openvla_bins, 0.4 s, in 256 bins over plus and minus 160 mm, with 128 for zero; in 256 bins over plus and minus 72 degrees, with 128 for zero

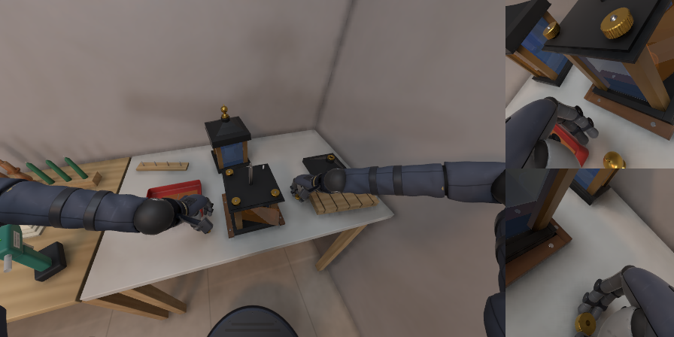R 187 113 701, -1 71 71, -45 -63 63, 19, tips 15 29 124, 24 63 126, 6 64 125, -10 43 56, -22 42 51. L -160 167 558, 0 71 71, -26 68 -68, 40, tips 15 -20 124, 24 -74 126, 6 -74 125, -10 -40 66, -22 -39 59. Base. Head 0 45. Camera 590, 0 -71 -70

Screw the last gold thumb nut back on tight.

126 107 108 128 125 125 11 128 127 128 128 129 128 128 129 128 128 128 129 129 128 129 128 128 128 128 128 128 105 128 128 128 128 128 128 128 128 128 128 128 128 128 128 128 128 128 128 128 128
